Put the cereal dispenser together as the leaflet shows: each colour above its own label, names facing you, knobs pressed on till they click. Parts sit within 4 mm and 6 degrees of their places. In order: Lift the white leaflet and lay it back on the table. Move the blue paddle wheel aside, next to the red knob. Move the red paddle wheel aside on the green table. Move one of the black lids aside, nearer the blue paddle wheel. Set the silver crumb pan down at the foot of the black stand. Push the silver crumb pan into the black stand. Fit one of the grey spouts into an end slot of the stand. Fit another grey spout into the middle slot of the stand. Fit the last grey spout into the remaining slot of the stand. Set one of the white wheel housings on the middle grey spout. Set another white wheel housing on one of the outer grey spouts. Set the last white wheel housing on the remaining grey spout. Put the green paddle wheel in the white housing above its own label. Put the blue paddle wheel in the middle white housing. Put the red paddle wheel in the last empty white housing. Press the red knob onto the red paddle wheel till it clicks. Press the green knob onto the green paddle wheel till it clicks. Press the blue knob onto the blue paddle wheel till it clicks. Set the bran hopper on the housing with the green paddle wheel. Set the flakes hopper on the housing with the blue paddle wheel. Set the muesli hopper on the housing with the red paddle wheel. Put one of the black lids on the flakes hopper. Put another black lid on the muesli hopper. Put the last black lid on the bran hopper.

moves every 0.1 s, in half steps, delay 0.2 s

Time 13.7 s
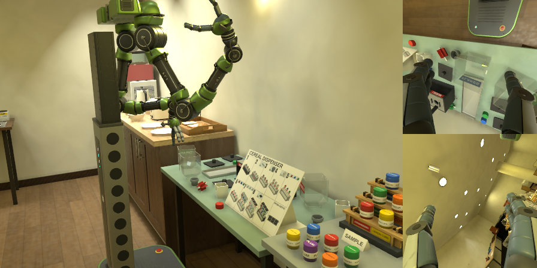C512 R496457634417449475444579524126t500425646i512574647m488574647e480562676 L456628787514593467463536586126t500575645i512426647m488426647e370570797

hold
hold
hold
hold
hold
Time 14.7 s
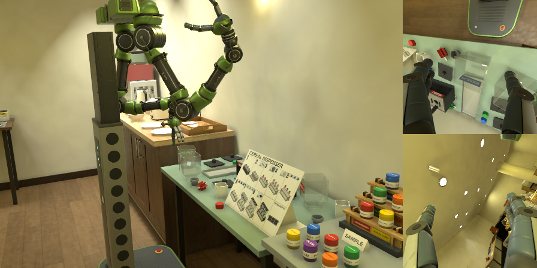C512 R498457634418449475444579524126t500425646i512574647m488574647e480563677 L458628787514593467463536586126t500575645i512426647m488426647e370571797

R543562489508466525500t500511499i500490499m500490499
R549570487508462529500t500511500i500489500m500489500
R554574486508460531500t500511500i500489500m500489500
R556576486508458531500t500512500i500488500m500488500
R556576486510458532500t500511500i500489500m500489500
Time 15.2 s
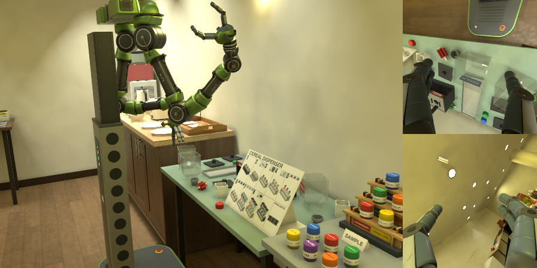C512 R506467631432439459429569515096t500443646i512556647m488556647e468568683 L458628787514593467463536586126t500575645i512426647m488426647e370571797

R554576484510460532500t500511500i500488500m500488500
R554576484510460532500t500512500i500488500m500488500
R554576484512460530500t500512500i500488500m500488500
R554576486512460530500t500512500i500488500m500488500
R554574486514462531500t500505499i500496499m500496499
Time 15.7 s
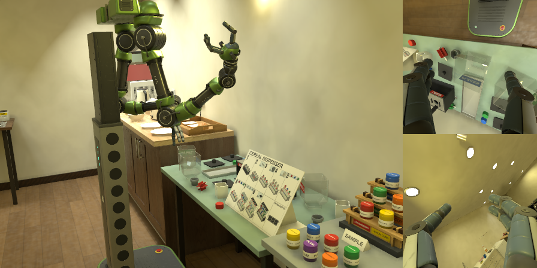C512 R518482628460431440415552497061t500460646i512539647m488539647e454572689 L458628787514593467463536586126t500575645i512426647m488426647e370571797

R555576488516462531500t500521494i500484496m500484496
R555576488518462532500t500504499i500497499m500497499
R557576489520462533500t500518495i500485497m500485497
R555576490520464533500t500493503i500504502m500504502
R555576490522466533500i500504502m500504502
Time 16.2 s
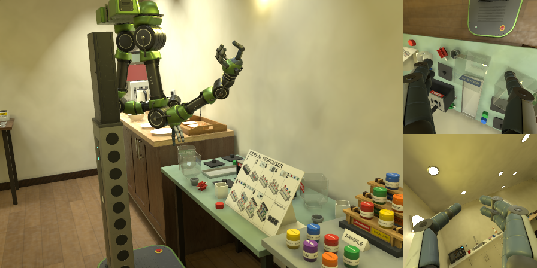C512 R530497625491432427409535478030t500477643i512525645m488525645e444573693 L458628787514593467463536586126t500575645i512426647m488426647e370571797

R554576492524468534500
R554574494526470534500
R552574498528472533500
R551574502530476533500
R550574508534478534500
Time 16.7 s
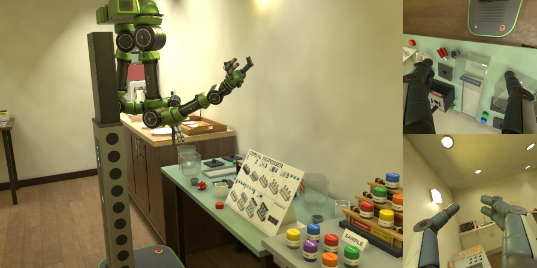C512 R543513623525448418410518461039t500471646i512527647m488527647e439574695 L458628787514593467463536586126t500575645i512426647m488426647e370571797

R547574509536482535500
R544574512538486534500
R541574516538490534500
R538574519539492532500
R537574523541494532500
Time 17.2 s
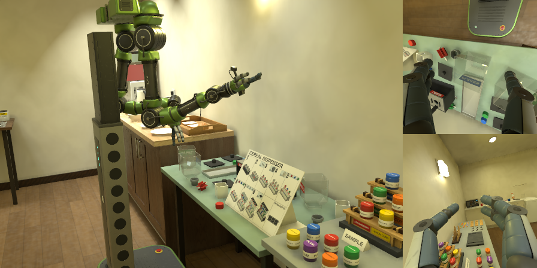C512 R553527625543472414412509454039t500471646i512528647m488528647e439574695 L458628787514593467463536586126t500575645i512426647m488426647e370571797

R537576525541498532500
R538576527542500535500
R536576529540502534500
R536574529540504534500
R535572531541506532500
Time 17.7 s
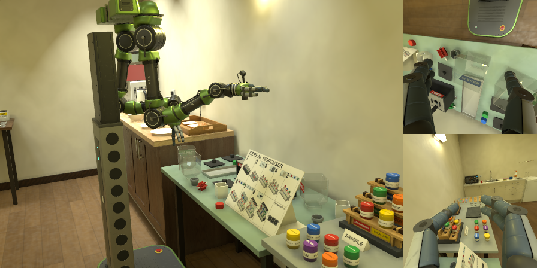C512 R562544630547509412412501453039t500471646i512528647m488528647e444574694 L458628787514593467463536586126t500575645i512426647m488426647e370571797

R535572531541506532500
R535572532541508532500
R533572532541508532500
R532570534541510532500
R530570533541510532500
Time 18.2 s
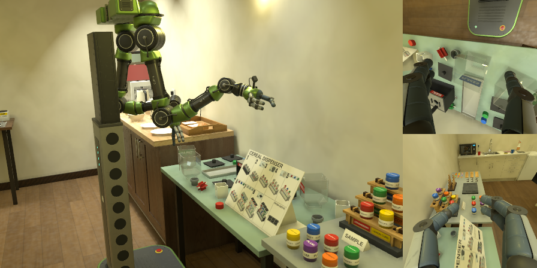C512 R568558635539538416410495456039t500471646i512528647m488528647e455572691 L458628787514593467463536586126t500575645i512426647m488426647e370571797

R530570533540510534500
R530572533540510534500
R531572531540512534500
R529570531538512534500
R529570531538512534500
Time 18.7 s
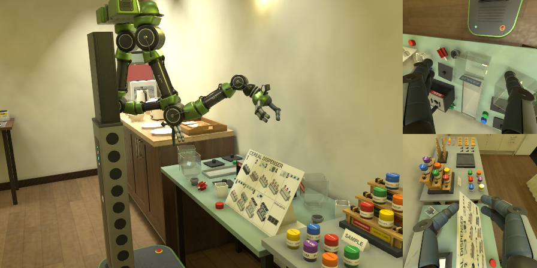C512 R575575642520568429410485460039t500471646i512528647m488528647e470569689 L458628787514593467463536586126t500575645i512426647m488426647e370571797

R527568530539512532500
R525568530539512532500
R522568527539512532500
R518570524538512534500
R517570521538512534500
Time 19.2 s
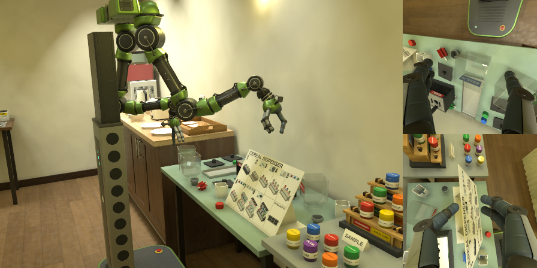C512 R580589648498586448411475462039t500471646i512528647m488528647e484562686 L458628787514593467463536586126t500575645i512426647m488426647e370571797

R513570520538512534500
R509570519539514532500
R504566514537512531500
R497560510532512528500
R491552504524508519500
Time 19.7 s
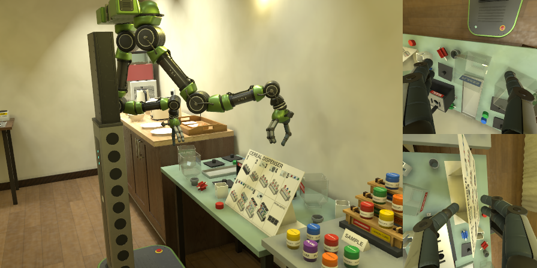C512 R582602652476592470414465462039t500471646i512528647m488528647e498552681 L458628787514593467463536586126t500575645i512426647m488426647e370571797

R485544500516506511500
R486530498
hold
hold
hold
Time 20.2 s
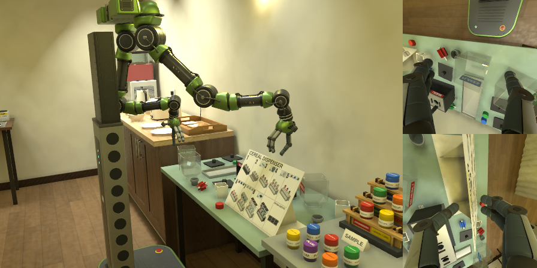C512 R581611653465592484416461462039t500471646i512528647m488528647e502548678 L458628787514593467463536586126t500575645i512426647m488426647e370571797

hold
R488516497t500505500i500496500m500496500
R477534492i500495500m500495500
R466552488499500502500t500506500i500495500m500495500
R463558485t500504499i500497499m500497499
